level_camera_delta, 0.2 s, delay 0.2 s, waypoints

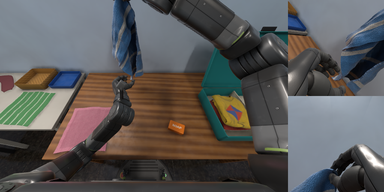R -74 46 497, -38 58 72, -27 -82 51, 2, tips 17 42 122, 21 60 126, 4 58 125, -12 52 122, -28 54 109. L -78 341 378, 46 26 85, 88 0 -48, 31, tips 15 -24 124, 21 -70 125, 4 -71 125, -12 -70 121, -27 -73 110. Base. Head 0 48. Camera 588, 0 78 62, 100 0 0

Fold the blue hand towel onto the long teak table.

R500500500500500500498t499510496i499489497m500497498r500500500l500500500 L506504510503507498494t499498500i500502500m500500500r500503500l500504500 B500500500
